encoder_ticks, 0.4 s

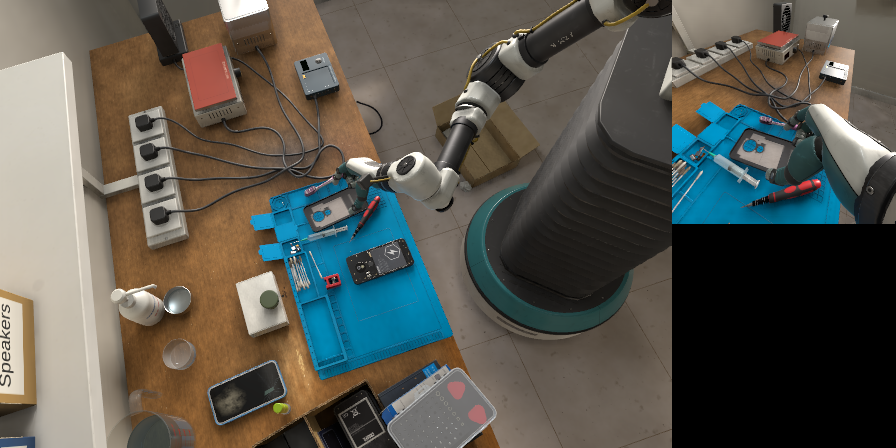R joints -1 33 92 -15 -91 139, 367 -570 61, 42 -32 -85, -60 -80 0, 47, tips 15 4 124, 15 89 126, 7 43 75, -10 40 66, -22 39 59. Torso joints 348. Camera 760 -298 991, -31 -25 -92, -46 88 -8
2034,2422,3094,1880,1010,3633,47,15,4,124,15,89,126,7,43,75,-10,40,66,-22,39,59,348

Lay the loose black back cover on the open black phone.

2030,2423,3086,1881,1021,3637,48,15,4,124,15,89,125,7,43,75,-10,40,66,-22,39,59,348
